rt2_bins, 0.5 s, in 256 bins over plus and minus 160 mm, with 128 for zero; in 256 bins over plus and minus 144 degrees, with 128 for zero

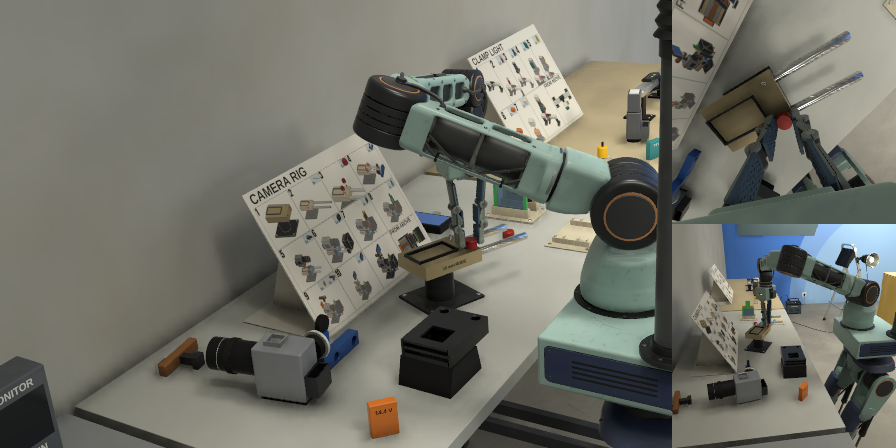R 409 -239 129, -1 1 -100, -63 -78 0, 25. Base. Camera -401 1293 870, 55 -75 -38, -83 -55 -10

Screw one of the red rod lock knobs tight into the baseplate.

0 128 128 128 128 128 136 191 128 128 128
